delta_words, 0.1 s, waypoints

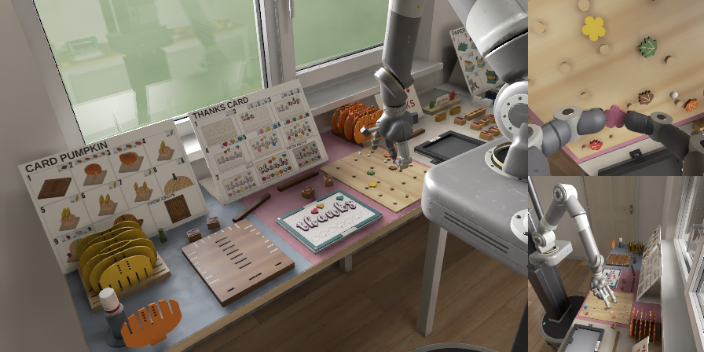R 342 634 1101, 12 98 13, -13 -12 98, 18, tips 0 -23 158, 30 103 172, 0 18 160, -30 104 172. Base. Camera 701, -5 51 86, 99 10 0

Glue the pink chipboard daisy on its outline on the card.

R left 44 near 43 tipnear 1 cw 12 tipleft 1 close 15t500503498i500500500m500495498r500500500 B500500500
